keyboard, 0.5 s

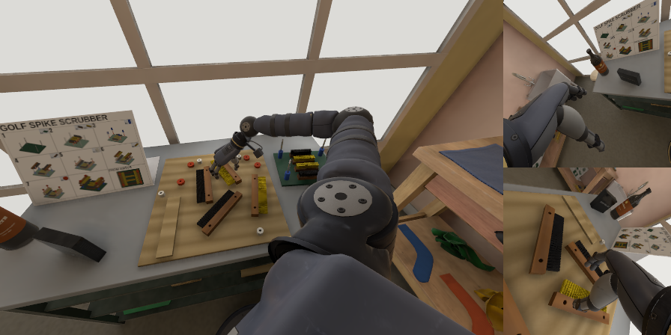R -106 513 498, -8 98 16, -88 0 -47, 72, tips 15 3 125, 24 90 125, 6 90 125, -10 41 65, -22 39 59. L -463 142 -108, 0 100 0, 79 0 -61, 96, tips 15 12 123, 21 -106 124, 4 -106 125, -13 -107 122, -28 -104 102. Base. Head -52 44. Camera 604, 0 70 71, 100 0 0

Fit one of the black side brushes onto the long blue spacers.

R> a94 f22 s10 i4 e13 j1
